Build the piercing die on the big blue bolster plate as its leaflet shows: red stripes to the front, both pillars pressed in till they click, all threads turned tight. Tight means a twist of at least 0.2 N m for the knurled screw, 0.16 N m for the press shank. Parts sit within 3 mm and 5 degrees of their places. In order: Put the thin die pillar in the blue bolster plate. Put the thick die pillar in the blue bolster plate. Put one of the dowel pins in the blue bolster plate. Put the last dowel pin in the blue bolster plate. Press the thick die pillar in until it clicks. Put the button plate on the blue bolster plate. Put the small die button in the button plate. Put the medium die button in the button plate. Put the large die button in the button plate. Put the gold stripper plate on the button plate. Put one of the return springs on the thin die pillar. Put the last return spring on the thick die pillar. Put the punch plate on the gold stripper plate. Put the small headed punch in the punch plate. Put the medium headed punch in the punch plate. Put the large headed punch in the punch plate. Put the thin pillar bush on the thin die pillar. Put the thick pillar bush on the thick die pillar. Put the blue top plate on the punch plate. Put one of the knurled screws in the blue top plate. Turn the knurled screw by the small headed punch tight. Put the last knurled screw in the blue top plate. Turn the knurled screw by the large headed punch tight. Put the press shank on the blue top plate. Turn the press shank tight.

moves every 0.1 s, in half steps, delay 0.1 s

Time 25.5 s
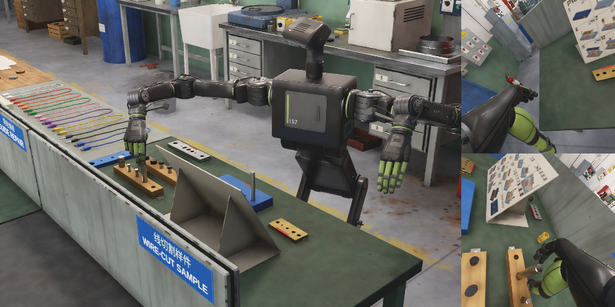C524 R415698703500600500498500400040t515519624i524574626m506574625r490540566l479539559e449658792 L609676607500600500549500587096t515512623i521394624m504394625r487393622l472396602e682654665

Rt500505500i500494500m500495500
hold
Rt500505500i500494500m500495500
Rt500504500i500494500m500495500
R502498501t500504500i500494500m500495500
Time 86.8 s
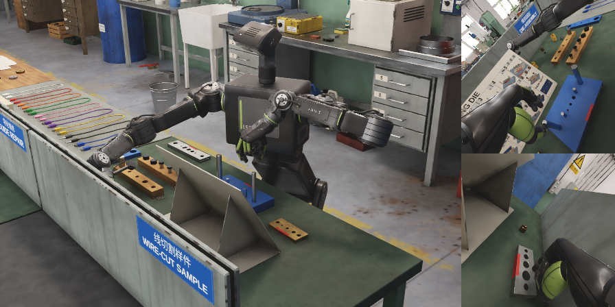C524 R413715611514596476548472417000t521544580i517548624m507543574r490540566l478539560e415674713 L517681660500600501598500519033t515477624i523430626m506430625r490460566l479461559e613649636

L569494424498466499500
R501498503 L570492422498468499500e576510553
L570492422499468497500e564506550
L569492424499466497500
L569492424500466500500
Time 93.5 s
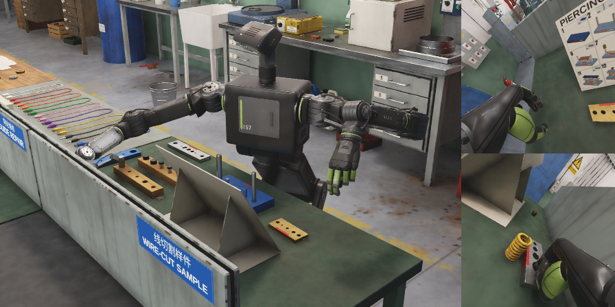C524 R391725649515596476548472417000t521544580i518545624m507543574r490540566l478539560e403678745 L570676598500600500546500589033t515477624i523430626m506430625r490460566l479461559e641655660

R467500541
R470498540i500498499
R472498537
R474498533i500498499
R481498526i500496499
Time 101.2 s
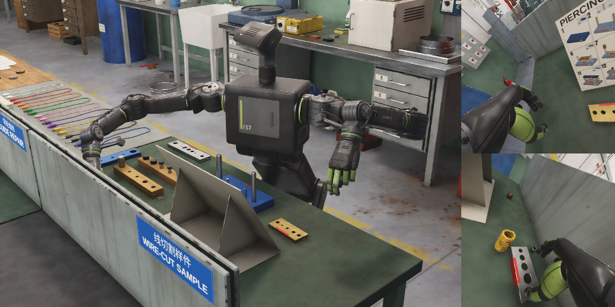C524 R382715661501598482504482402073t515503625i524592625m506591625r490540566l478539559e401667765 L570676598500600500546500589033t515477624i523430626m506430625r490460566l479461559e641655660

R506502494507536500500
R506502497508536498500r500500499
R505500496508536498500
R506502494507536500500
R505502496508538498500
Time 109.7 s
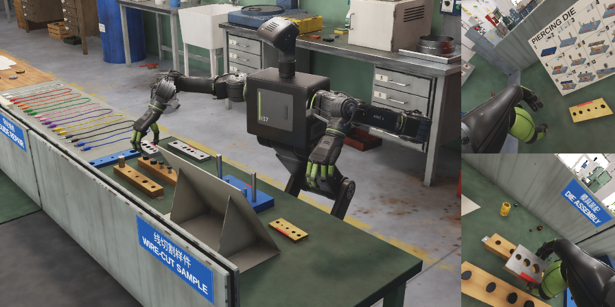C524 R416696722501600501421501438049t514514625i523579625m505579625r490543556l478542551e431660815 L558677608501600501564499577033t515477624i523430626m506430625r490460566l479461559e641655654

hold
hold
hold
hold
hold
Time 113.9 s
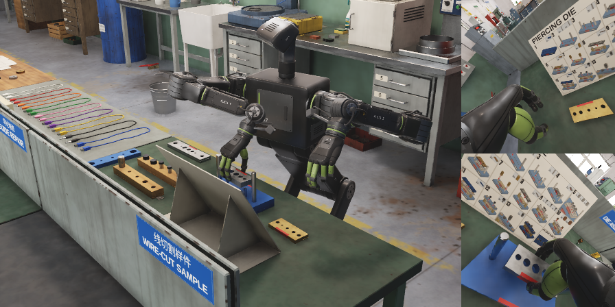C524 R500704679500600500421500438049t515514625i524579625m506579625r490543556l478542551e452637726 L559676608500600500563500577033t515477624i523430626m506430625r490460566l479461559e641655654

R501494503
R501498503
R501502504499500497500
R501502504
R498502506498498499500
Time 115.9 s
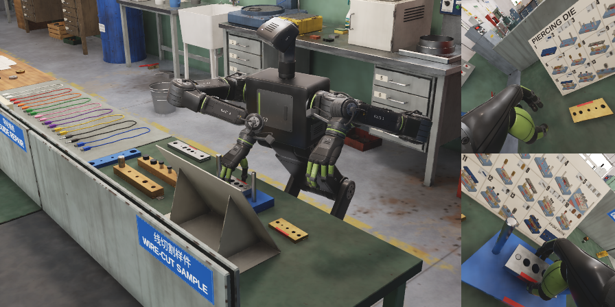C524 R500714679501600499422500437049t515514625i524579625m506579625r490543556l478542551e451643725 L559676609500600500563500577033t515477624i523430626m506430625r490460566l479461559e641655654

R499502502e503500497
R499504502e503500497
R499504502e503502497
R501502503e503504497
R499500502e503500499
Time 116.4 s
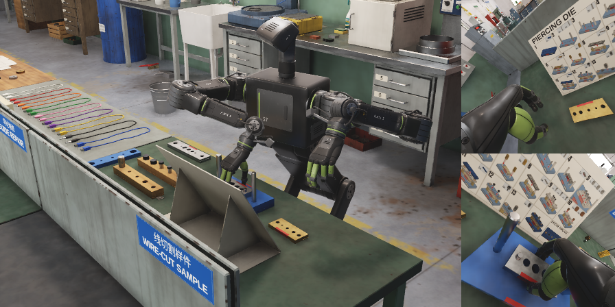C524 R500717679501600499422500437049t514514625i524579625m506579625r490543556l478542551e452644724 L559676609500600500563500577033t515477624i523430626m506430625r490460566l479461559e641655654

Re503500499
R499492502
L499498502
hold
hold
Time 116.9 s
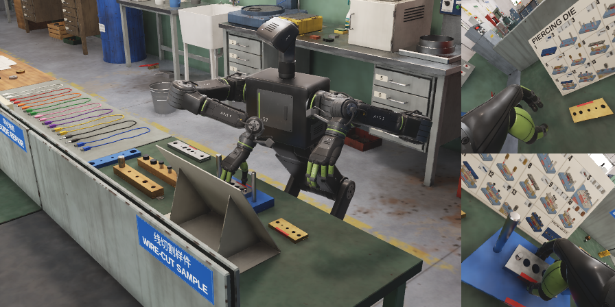C524 R500717679501600499422500437049t514514625i524578625m506579625r490543556l478542551e452644724 L559677609500600500563500577033t515477624i523430626m506430625r490460566l479461559e641655654

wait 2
R501498504t503533492i499483497m500483495
Rt501513499i499494500m500493499
Rt500499500i500501500m500501500
Rt500497500i500503500m500503500
Rt500496500i500505500m500504500
Rt501488499i500512500m500512500r500499502l500499501
Rt501492500i500508500m500509500r500498506l501498505
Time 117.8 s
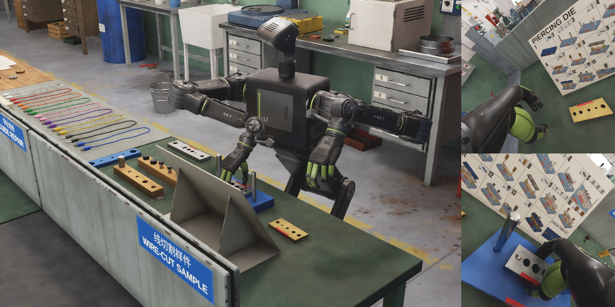C524 R500717679501600499422500437056t514511625i524582626m506582626r490543556l478542551e452644724 L559677609500600500563500577033t515477624i523430626m506430625r490460566l479461559e641655654

Rt501497500i500503500m500503500r500499504l500499504
Rr501497504l500500504
Rt500502500i500498500r501498504l501499504
Rl501499504
Rt500501500r500500502
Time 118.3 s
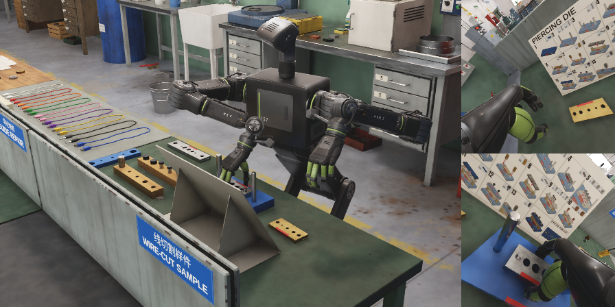C524 R500717679501600499422500437069t515504625i524589626m506589626r491539563l479539557e452644724 L559677609500600500563500577033t515477624i523430626m506430625r490460566l479461559e641655654

Rr499501501
R499496502t500504500i500497500m500495500r499501502l500500501
R499476502t500511500i500490500m500488500
R497450503t500511500i500490500m500488500
R492422504500498500500t500511500i500489500m500487500
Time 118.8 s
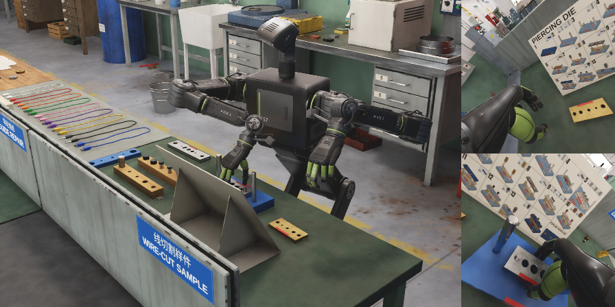C524 R500712679501600499422500437051t515513625i524580626m506578626r490540566l479539560e451642726 L559677609500600500563500577033t515477624i523430626m506430625r490460566l479461559e641655654

R486400504t500510500i500495500m500494500
R469396505500498500500t500503500i500494500m500495500e479440546
R450406505500498500500t500503500i500495500
R427428504501496498500i500497499m500497499
R406452504501496498500t500509498i500495499m500496498r500500498l500500498
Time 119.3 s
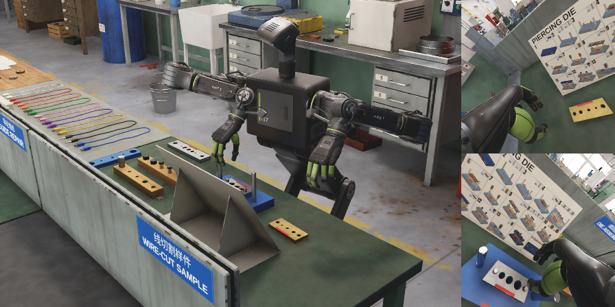C524 R491689680501600499423500436035t515521625i524571626m506570626r490540566l479539560e446630736 L559677609500600500563500577033t515477624i523430626m506430625r490460566l479461559e641655654

R396480505500496500500t500502500i500499500m500501500r501500500l501500500
R391500506499496502500i500501500
R391516506500496500500r500500501l500500501e458526573
R394522504500496500500i500501500e466526569
R394524504
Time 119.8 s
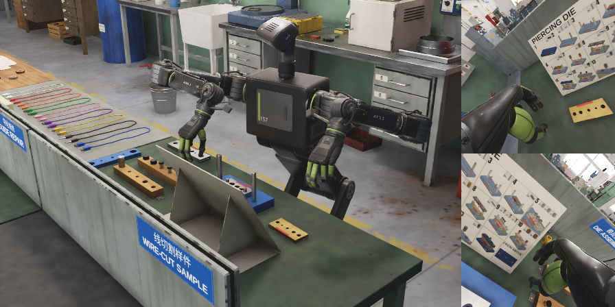C524 R459688680502600500426501432032t515524625i524570625m506571626r490540566l479539560e431635761 L559677609500600500563500577033t515477624i523430626m506430625r490460566l479461559e641655654

R393524506499496502500
R393524506
R393524506498496499500
R394524504498496499500e490522539
R392524504499496502500e493518529
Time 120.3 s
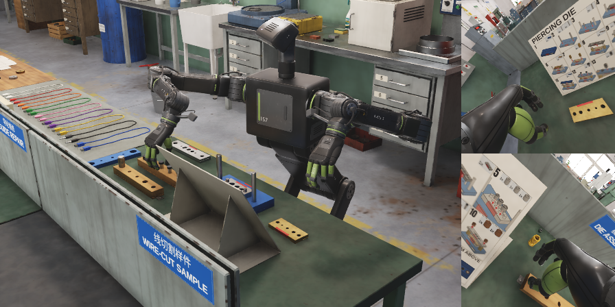C524 R429695681502600500429501430032t515523625i524570625m506571626r490540566l478539560e426644774 L559676609500600500563500577033t515477624i523430626m506430625r490460566l479461559e642655654

R394524504499496502500e495518523
R393524506
R394524504497496501500
R394526504
R396532505499496502500
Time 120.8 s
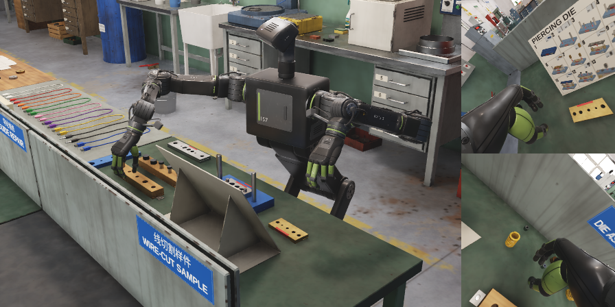C524 R402702682501600500431500427032t515523625i524570625m506571626r490540566l478539560e425648777 L559677609500600500563500577033t515477624i523430626m506430625r490460566l479461559e642655654

R403538503
R418544501498498499500
R437546499497498501500
R462540501499498502500e503520478
R485530500e502510486
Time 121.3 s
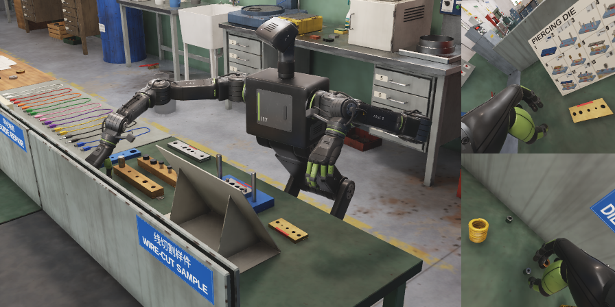C524 R380714683501600500433500425032t515523625i524570625m506571626r490540566l478539560e425656772 L559676609500600500563500577033t515477624i523430626m506430625r490460566l479461559e642655654

R497516501
hold
R502498501
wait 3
R502498501
hold
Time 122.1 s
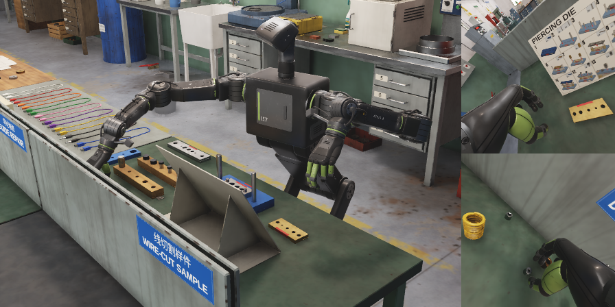C524 R379718682500600500434500425032t515523625i524570625m506571626r490540566l478539560e425657770 L559676609500600500563500577033t515477624i523430626m506430625r490460566l479461559e642655654

R502498501
R502498501
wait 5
R502508501
R504518501
R504524501
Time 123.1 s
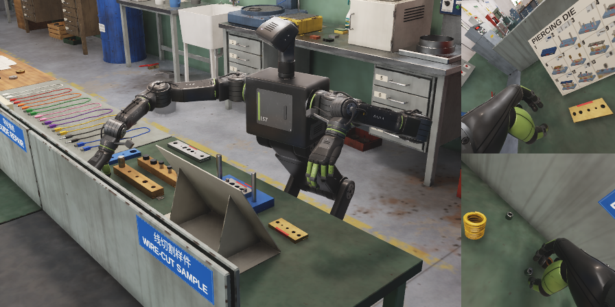C524 R379720682500600500434500425032t515523625i524570625m506571626r490540566l478539560e425658770 L559676609500600500563500577033t515477624i523430626m506430625r490460566l479461559e642655654

R502526501
R502520501
R501512503
hold
hold
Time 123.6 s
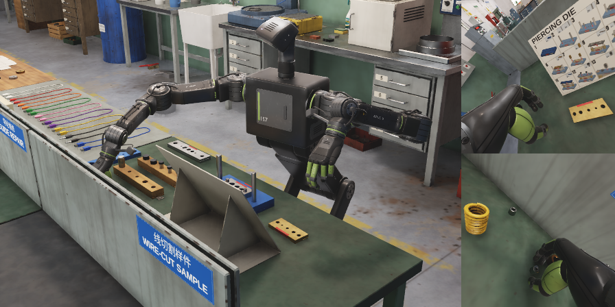C524 R380725682500600500434500425032t515523625i524570625m506571626r490540566l478539560e426661769 L559676609500600500563500577033t515477624i523430626m506430625r490460566l479461559e642655654

R499498502
hold
Rt500506500i500495500m500494500
hold
Rt500506500i500495500m500494500
Rt500505500i500495500m500494500
Rt500505500i500495500m500494500
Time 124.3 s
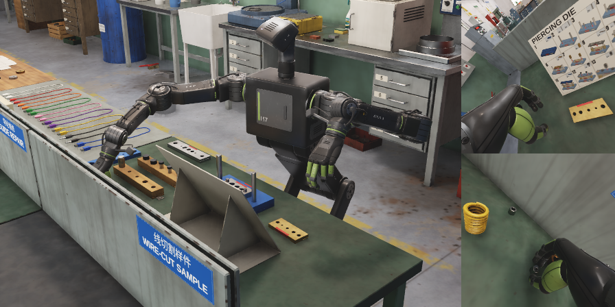C524 R379725682500600500434500425021t515529625i524566625m506565626r490540566l478539560e426661769 L559676609500600500563500577033t515477624i523430626m506430625r490460566l479461559e642655654

Rt500505500i500495500m500494500
Rt500505500i500495500m500494500
Ri500495500m500497500
Rt500502499i500499500m500498499
R501498503t500507498i499498499m500497498r500500499l501500499
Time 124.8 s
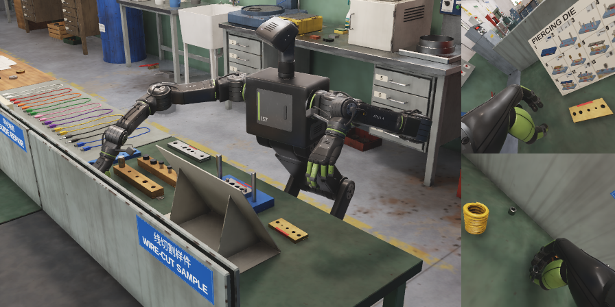C524 R379725682500600500434500425010t515534625i524559626m506558626r490540566l478539560e426661769 L559676609500600500563500577033t515477624i523430626m506430625r490460566l479461559e642655654

Rt501512496i499496498m500495497r500500497l501500497
Rt501514496i499495498m500494497
Rt501512496r500500497l501500497
Rt500508497i499496498m500496498r500500497l501500497
Ri499496499r500500497
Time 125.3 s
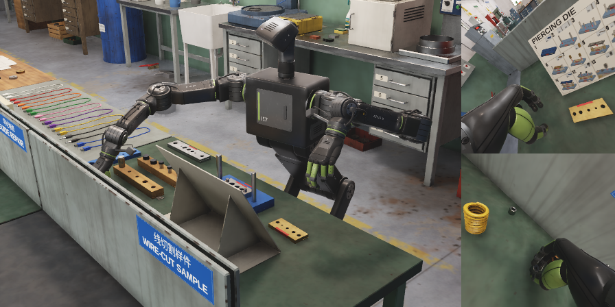C524 R379725682500600500434500425007t516536625i524559625m506557626r490540563l479539557e426661769 L559676609500600500563500577033t515477624i523430626m506430625r490460566l479461559e642655654

Rr500500497l500500498
Rr500500497l500500498
R503494503
R511478504
R525462508r500501499l500501499
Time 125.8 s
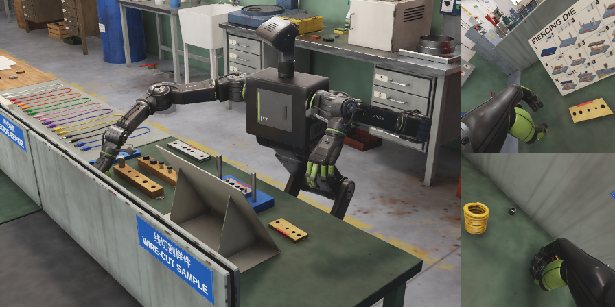C524 R380725682500600500434500425008t516535624i524559626m506558625r491540558l479539553e426661770 L559676609500600500563500577033t515477624i523430626m506430625r490460566l479461559e642655654

R554456515
R581458521e496468547
R597464520t500510497i499495498m500495498r499501499l500501499
R601468519t500511497i499494498m500494498
R602472517r500501499l500501499
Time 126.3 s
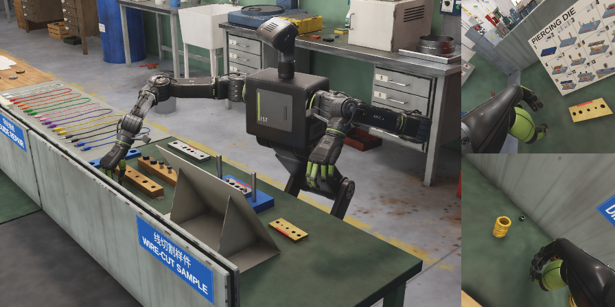C524 R396714685500600499434499425008t516535624i524559626m506557625r490541557l479540552e424654780 L559676609500600500563500577033t515477624i523430626m506430625r490460566l479461559e642655654

R603474513r500502499l500501499
R604474510
R605474508e501484490
R603474505e503480478
R604474501e503478470
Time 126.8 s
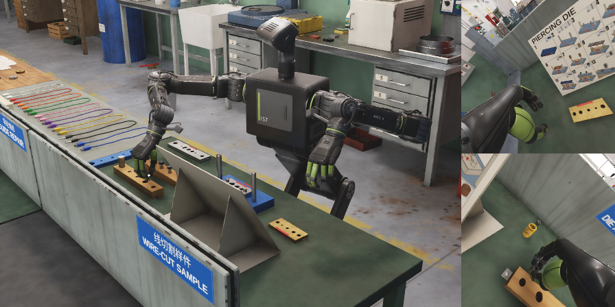C524 R424707688500600499433499425008t516535624i524559625m506557626r490543556l478542551e425650783 L559676609500600500564500577033t515477624i523430626m506430625r490460566l479461559e642655654

R605478499502500501500e506478456
R604474497
R602474494
R602474490
R600474487
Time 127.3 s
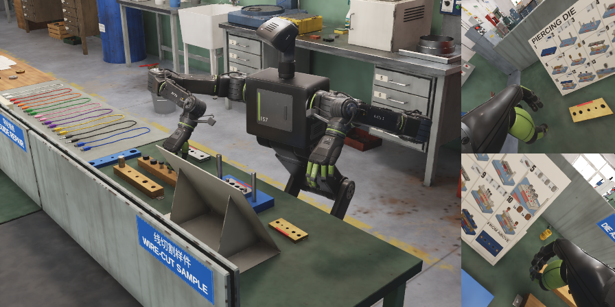C524 R455700687499600500433499425008t516535624i524559625m506557626r490543556l478542551e427643767 L559677609500600500563500577033t515477624i523430626m506430625r490460566l479461559e641655654

R601474486e530470417
R600474481e540468412
R601478479e547472410
R600488477
R598500474
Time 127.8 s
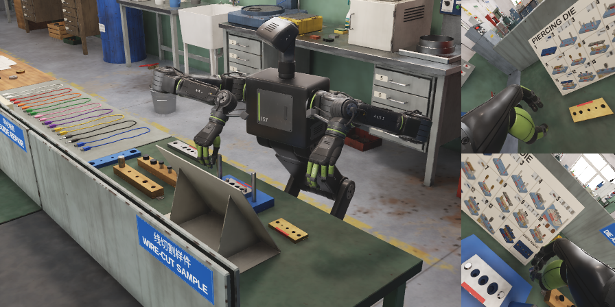C524 R483693681500600500433500425008t516535624i524559625m506557626r490543556l478542551e439636742 L559676609500600500563500577033t515477624i523430626m506430625r490460566l479461559e641655654

R590524474500498500500
R579544476
R553556483e549524444
R528558490t499507498i499496499m500496498
R511546497498500499500t499509497m500495497
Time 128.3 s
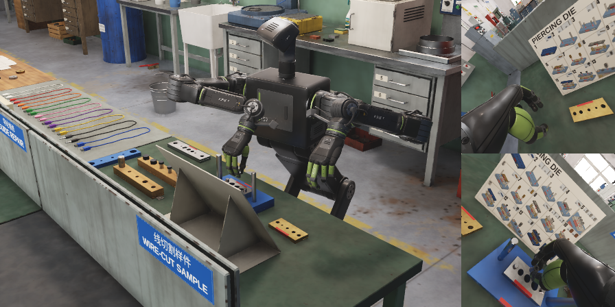C524 R504704674499600500434500425008t516535624i524559625m506557626r490543556l478542551e452641725 L559677608500600500563500577033t515477624i523430626m506430625r490460566l479461559e641655654

R503530503t499508498m500496498
R499514504
hold
hold
hold
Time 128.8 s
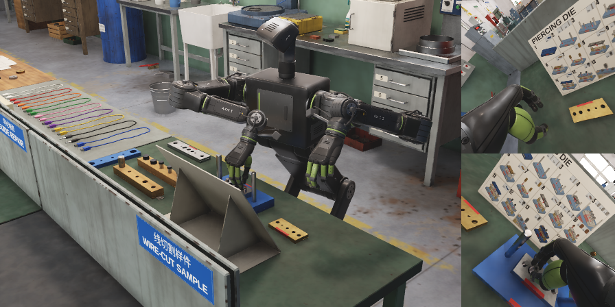C524 R505710674500600500434500425008t515535625i524559626m507558626r490543556l478542551e452644724 L559676609500600500564500577033t515477624i523430626m506430625r490460566l479461559e641655654

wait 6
R499498504
hold
hold
Rt501508497l500500501
R499498502
R499500502498500499500
R499502502496500499500
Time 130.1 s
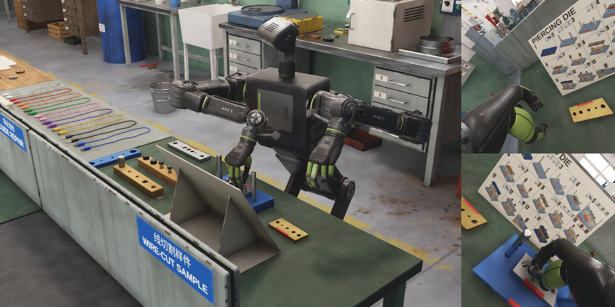C524 R505710674500600499434500425008t516535624i524559626m507558626r490543556l478542551e452644724 L559677609500600500563500577033t515477624i523430626m506430625r490460566l479461559e641655654

R499506504496500499500
R499508504
R499508502
R499506502
hold
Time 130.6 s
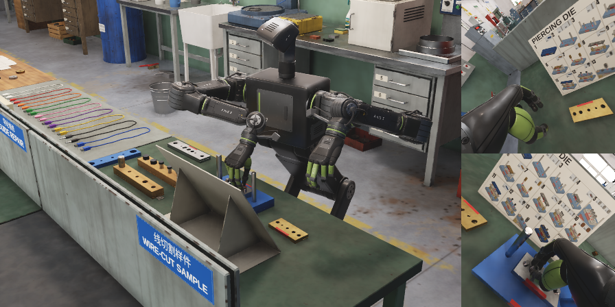C524 R505712674501600498434499425008t516535624i524559626m507558626r490543556l478542551e452646724 L559677609500600500563500577033t515477624i523430626m506430625r490460566l479461559e641655654

R499500504
hold
hold
Rt500506499i499497499m499497499
Rt500502500i500499500m500499500
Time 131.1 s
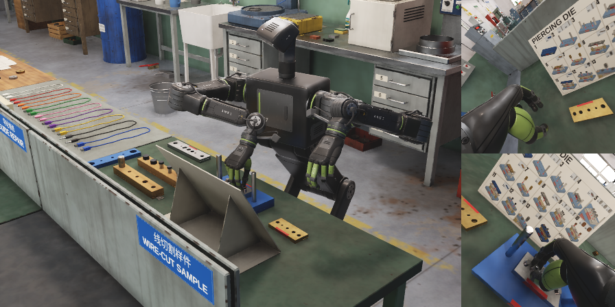C524 R504713674501600498434499425008t516535624i524559626m507558626r490543556l478542551e451646724 L559677609500600500563500577033t515477624i523430626m506430625r490460566l479461559e641655654

Rt500499500i500501500m500501500
Rt500497500i500503500m501503500
Rt500495500i500505500m500505500
Rt500491499i500509499m500511499r500499502l501498503
Rt500494500i500507500m500508500r500498506l500499503
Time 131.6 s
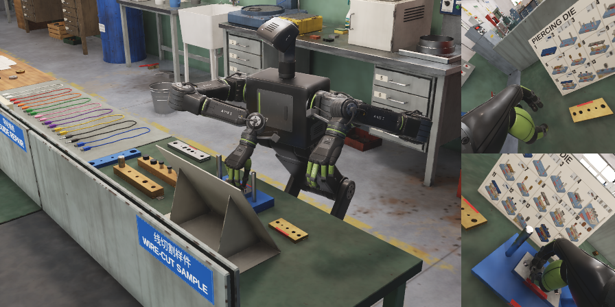C524 R504713674500600498434499425017t516530625i524563626m507562626r490543556l478542552e451646724 L559677609500600500563500577033t515477624i523430626m506430625r490460566l479461559e641655654

Rt499496500i500504500m500505500r500499504l501498505
Rl500500503
Rr500500502l500500503
Rl500500502
Rm500499500r500500502
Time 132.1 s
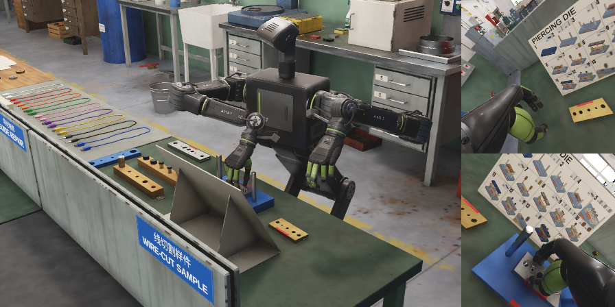C524 R504713674500600498434499425029t515525624i524569626m507569626r490541562l478540557e451646724 L559677609500600500563500577033t515477624i523430626m506430625r490460566l479461559e641655654

Rr500500502l501500501
R501494503t500497500i500503500m500503500r500500502l501500501
R501474503r500500502
R496450505l500499501
R477428512500496500500r500499501
R459418518500494500500r500499501e460452553
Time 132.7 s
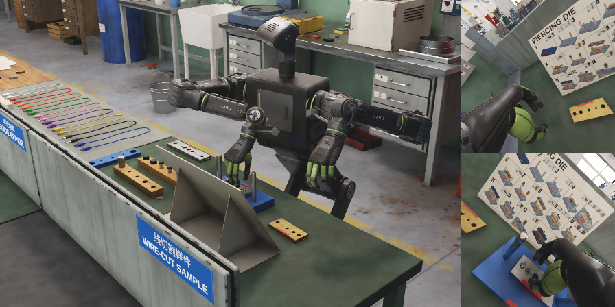C524 R504705675500600498434498425034t515522624i524572626m507572626r490541565l479539559e451643725 L559677608500600500563500577033t515477624i523430626m506430625r490460566l479461559e641655654

R434434530500492500500e448464572
R415458536500490500500e436482591
R404478539501488498500e434500605
R401494540503488499500
R401504540502490501500
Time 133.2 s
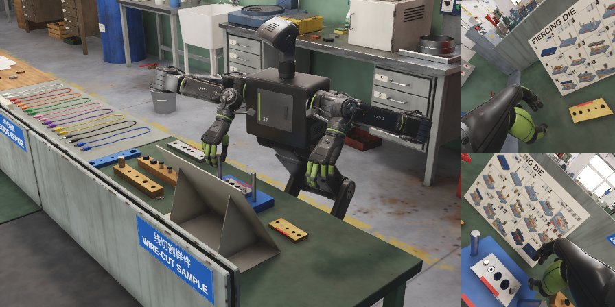C524 R482693683501600498442499419035t515522624i524572626m507572626r490540566l478539560e436636747 L559676609500600500564500577033t515477624i523430626m506430625r490460566l479461559e641655654

R401510540500490500500
R401512540500490500500
R401512540500490500500e482522610
R403512541500488500500
R401512540500488500500
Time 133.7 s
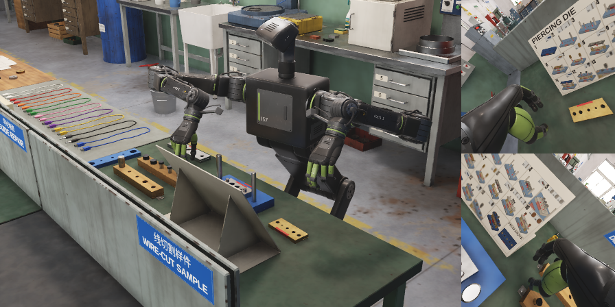C524 R452696694501600499451499413035t515522624i524572626m507572626r490540566l478539560e425645785 L559677609500600500563500577033t515477624i523430626m506430625r490460566l479461559e641655654

R401512540500490500500
R401512540499490502500
R404510539499490502500
R404512539500488500500
R402512538500488500500e512510548
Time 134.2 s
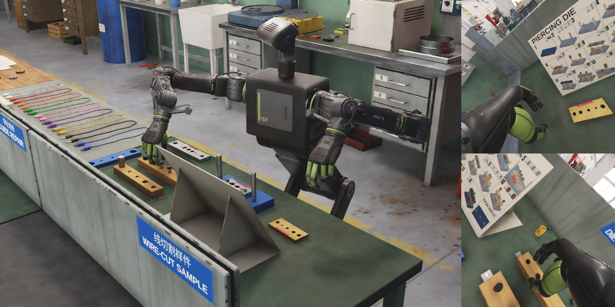C524 R425700705501600499460500408035t515522624i524572626m507572626r490540566l478539560e428652805 L559676609500600500563500577033t515477624i523430626m506430625r490460566l479461559e641655654

R401512540499490502500e511504537
R401510540499490502500
R402512538500488500500
R405514537500488500500
R404516539499488502500
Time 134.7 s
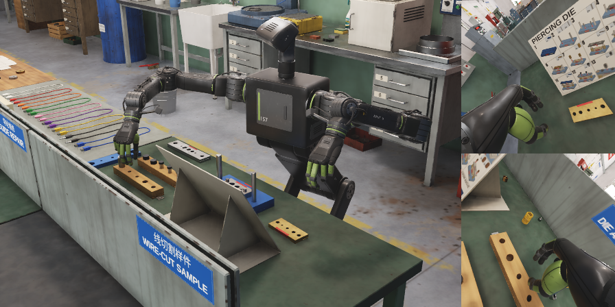C524 R397704715501600499470500405035t515522624i524572626m507572626r490540566l478539560e429654810 L559676609500600500563500577033t515477624i523430626m506430625r490460566l479461559e641655654

R404522539501490503500
R407528536501490503500
R424534529499490502500
R442538524499492502500
R466536515
